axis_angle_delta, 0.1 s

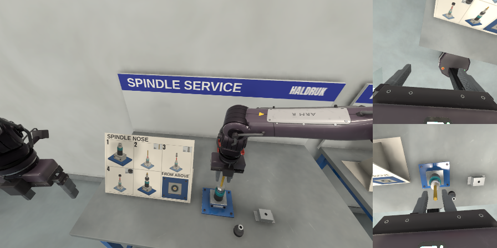R 467 -156 198, 0 0 -100, -15 -99 0, 32. L 362 363 314, 0 0 -100, 0 -100 0, 110. Base. Camera 142 -2 714, 80 -3 -61, -3 -100 0

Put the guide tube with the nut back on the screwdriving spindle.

right position: -0.3 -0.1 2.9; rotation: -0.07 0.08 0.99 0.7
left position: 0.0 0.0 0.0; rotation: 0.42 -0.90 0.09 0.1
base: 0.0 0.0 0.0
